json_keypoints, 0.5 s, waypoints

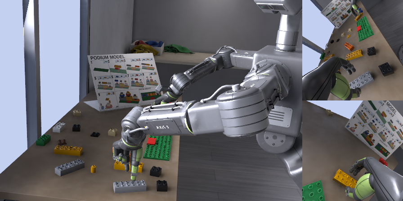R 521 -200 776, -1 0 -100, 86 -51 0, 39, tips 15 21 124, 24 75 125, 6 75 125, -10 40 66, -21 39 59. L 366 371 802, 1 -1 -100, -63 77 -1, 45, tips 15 -17 124, 23 -77 126, 7 -77 125, -10 -40 66, -21 -39 59. Base. Camera -63 1215 1293, 40 -88 -27, -90 -43 6
{"right": {"points": [521.3, -200.0, 896.2, 495.1, -185.1, 776.3, 546.0, -215.1, 776.1], "thumb": [15.1, 20.8, 124.2], "index": [23.5, 75.2, 125.5], "middle": [6.3, 74.7, 125.2], "ring": [-9.7, 40.2, 65.5], "little": [-21.4, 39.0, 59.1]}, "left": {"points": [365.1, 371.8, 921.5, 345.5, 395.9, 801.1, 386.6, 345.5, 801.9], "thumb": [14.6, -16.6, 124.5], "index": [23.3, -76.6, 125.9], "middle": [6.6, -76.8, 125.5], "ring": [-10.0, -40.3, 65.9], "little": [-21.1, -39.2, 59.5]}, "base": [0.0, 0.0, 0.000]}

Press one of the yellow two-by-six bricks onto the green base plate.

{"right": {"points": [521.2, -199.6, 882.6, 498.8, -186.9, 762.7, 542.5, -212.6, 762.6], "thumb": [15.0, 24.1, 124.3], "index": [23.5, 69.3, 125.5], "middle": [6.3, 70.2, 125.3], "ring": [-9.7, 40.2, 66.6], "little": [-21.4, 39.0, 60.1]}, "left": {"points": [365.0, 371.8, 921.5, 345.6, 395.8, 801.2, 386.4, 345.8, 801.9], "thumb": [14.6, -17.0, 124.7], "index": [23.4, -75.9, 125.0], "middle": [6.6, -76.5, 124.7], "ring": [-10.1, -40.6, 65.3], "little": [-20.9, -39.3, 59.2]}}
